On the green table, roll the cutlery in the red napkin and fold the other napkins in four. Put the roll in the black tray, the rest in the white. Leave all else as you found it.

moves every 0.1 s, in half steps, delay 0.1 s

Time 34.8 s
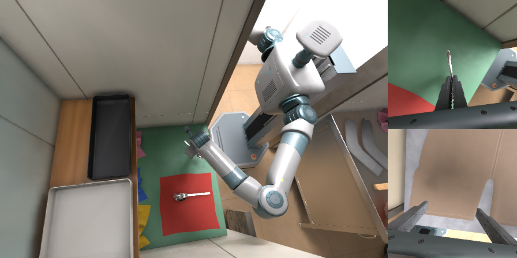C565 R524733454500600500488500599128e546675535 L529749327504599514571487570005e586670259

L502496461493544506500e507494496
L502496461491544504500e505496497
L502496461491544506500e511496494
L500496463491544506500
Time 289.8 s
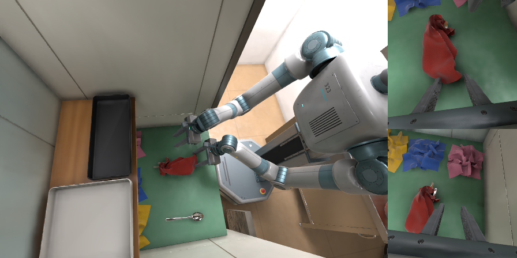C565 R502732335450586493487500599044e591718386 L531761318453588494487500599053e636727289

L500498500500500500494
hold
L502498500500500500494
L502498500
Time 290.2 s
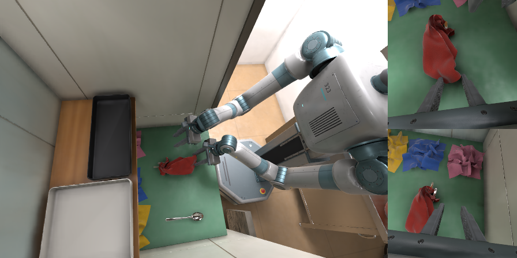C565 R502732335450586493487500599044e591718386 L531761318453588494487500599041e636727289

L502498500500500500496
hold
hold
L502498500500500500494
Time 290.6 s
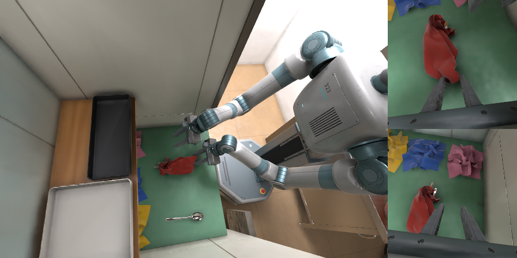C565 R502732335450586493487500599044e591718386 L531761318454588494487500599037e636727289

hold
L502498500500500500494
hold
L502498500500500502497
